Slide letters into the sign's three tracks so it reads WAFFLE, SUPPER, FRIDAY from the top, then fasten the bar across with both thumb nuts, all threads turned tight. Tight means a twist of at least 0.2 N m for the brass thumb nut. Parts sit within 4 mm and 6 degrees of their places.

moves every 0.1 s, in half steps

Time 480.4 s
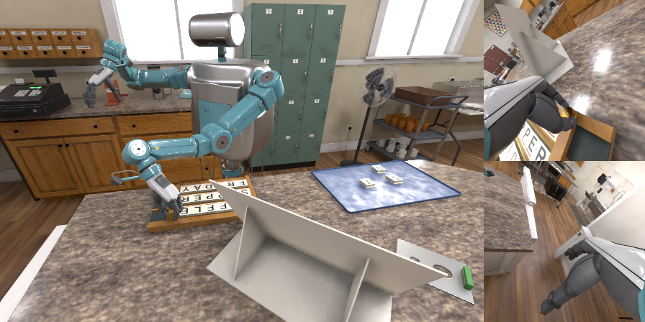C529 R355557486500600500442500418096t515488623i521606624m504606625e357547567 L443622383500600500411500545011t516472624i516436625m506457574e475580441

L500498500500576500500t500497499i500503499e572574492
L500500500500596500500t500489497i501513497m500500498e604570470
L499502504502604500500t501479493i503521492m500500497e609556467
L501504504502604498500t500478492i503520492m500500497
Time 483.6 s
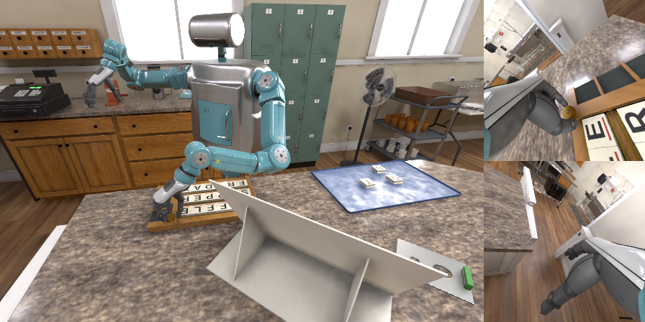C529 R355557486500600500442500418096t515488623i521606624m504606625e356548567 L443622383500600500582500558019t515477624i515430625m506457574e527593423

L500500500500394500500
L498500500500394500500
L498500500500394498500
L498502500500394498500
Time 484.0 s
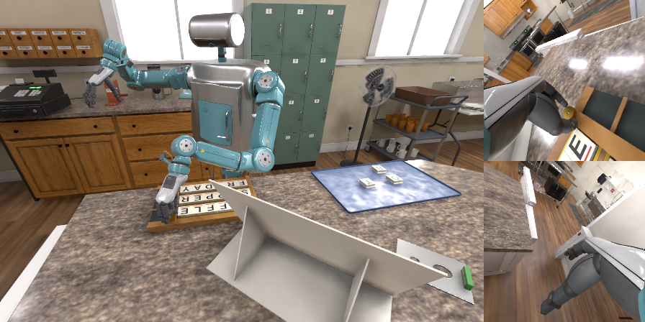C529 R355557486500600500442500418096t515488623i521606624m504606625e356548567 L443622383499600501517499599019t515477624i515429625m506456574e514599431

L500502502498394498500
L500500502500394498500
L498500502500394498500e401456512
L498500500500398498500i500501500e395446521
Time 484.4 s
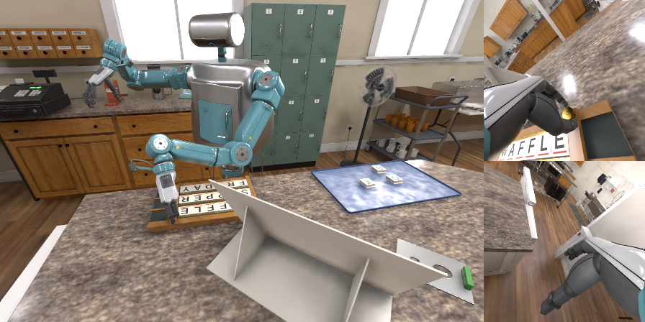C529 R355557486500600500442500418096t515488623i521606624m504606625e356548567 L442622383499600500442500582019t515477624i515429625m506456574e494594436

L500498498500402498500t500494499i501507499m500500499e389440536
L499502506502414498500t500498500i500503500m500501500e402430529
L499502508503438496500t500501500i500504500
L499500504501466496500i499503501m500500501
